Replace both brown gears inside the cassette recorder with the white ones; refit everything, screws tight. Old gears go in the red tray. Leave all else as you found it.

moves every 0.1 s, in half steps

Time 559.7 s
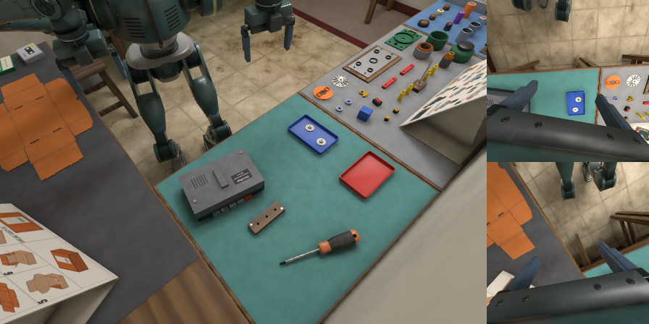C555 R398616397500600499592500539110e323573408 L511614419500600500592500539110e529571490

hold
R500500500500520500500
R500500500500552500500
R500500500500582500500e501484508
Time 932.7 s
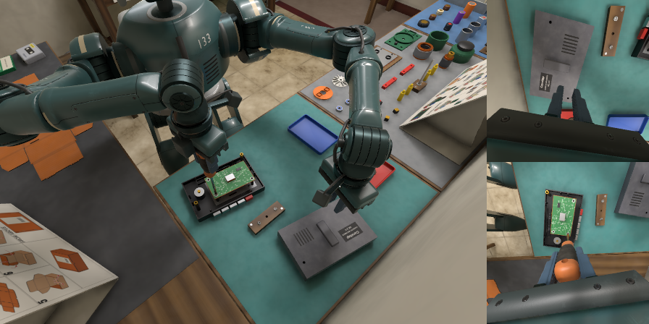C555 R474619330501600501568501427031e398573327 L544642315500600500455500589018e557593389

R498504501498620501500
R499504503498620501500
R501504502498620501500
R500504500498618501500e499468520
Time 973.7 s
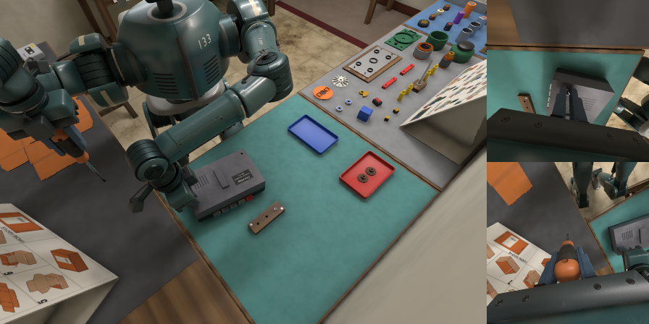C555 R405607334498600502594501535031e339586348 L461651324519598510454500589008e509591365

L499506498
L499508498
L500508500
hold
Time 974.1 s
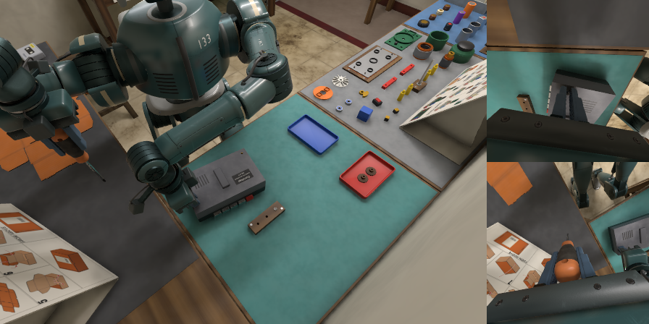C555 R405607334498600502594501535031e339586348 L461652324519598510454500589008e508591365

hold
L500502500
L500502500501500502510
hold
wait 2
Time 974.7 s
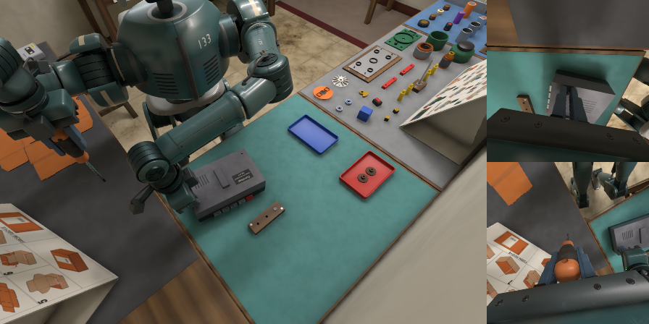C555 R405607334498600502594501535031e339586348 L461652324519598511454499589008e509592365

hold
hold
L500498500
hold
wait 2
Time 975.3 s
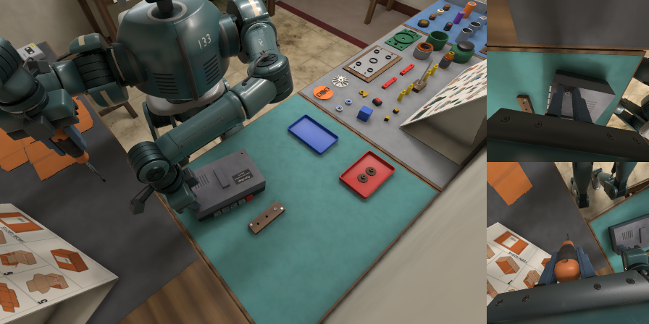C555 R405607334498600502594501535031e339586348 L461652324519598511454499589018e509592365

L506482500
L517466500498500501500
L542468499497500503500
L570482499497500508500
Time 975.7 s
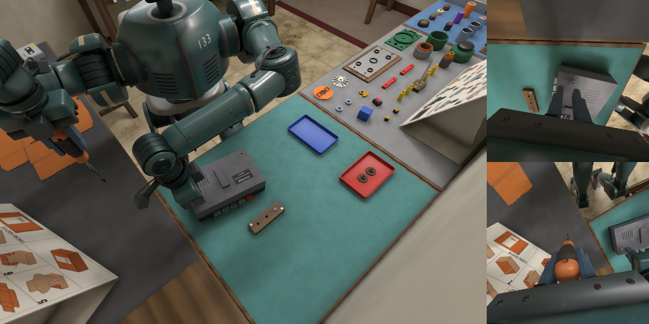C555 R405607334499600502594501535031e339586348 L467647324517598509454500589018e513589366

L597494495495500510500
L609498495494500513500
L614500495494498513500
L616500494494498513500
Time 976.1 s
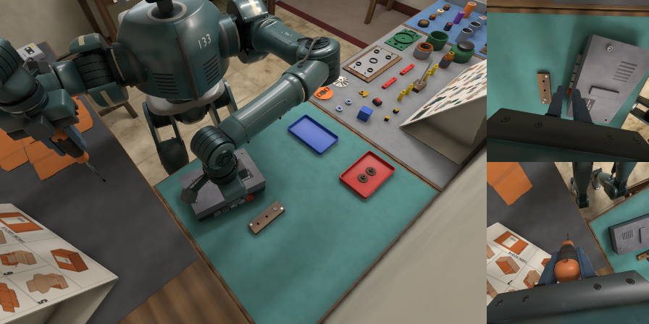C555 R405607334498600502594501535031e339586348 L490646323508600505453499588018e534589373

L614502495494500511500e590506551
L609500495494500511500e577504550
L588500496495500508500
L561500498498500505500
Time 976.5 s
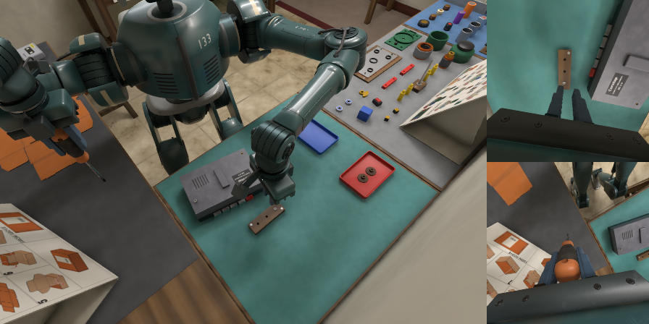C555 R405607334498600502594501535031e339586348 L510647323501600501453500588018e551590383

L532500499499500503500
hold
hold
hold
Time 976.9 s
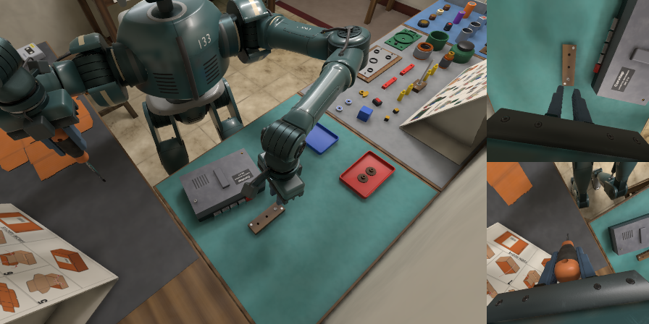C555 R405607334498600502594501535031e339586348 L513647323500600500453500588018e553591385

hold
L498522501
L497546499
L497566499
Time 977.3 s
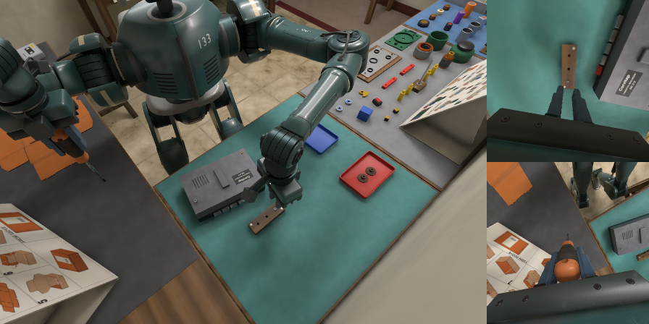C555 R405607334498600502594501535031e339586348 L512653322500600500453500588018e553593385

L497570499
L500558500
L500540500
L500518500
